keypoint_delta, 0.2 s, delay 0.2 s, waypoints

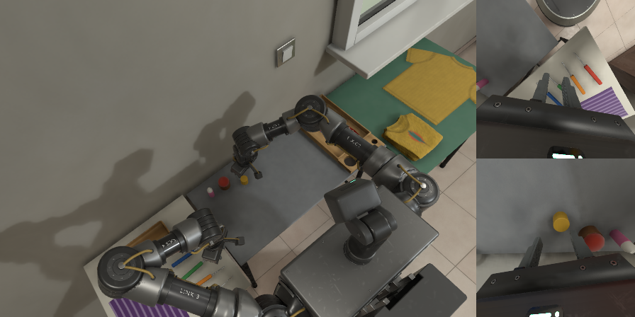R -133 1245 660, -15 98 12, -62 0 -78, 55. L -204 1150 304, 0 100 0, -29 0 -96, 26. Base. Camera 2083, -11 86 50, 99 12 0

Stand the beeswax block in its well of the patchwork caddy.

R502526478 L500500499500500500499500500 B500500501
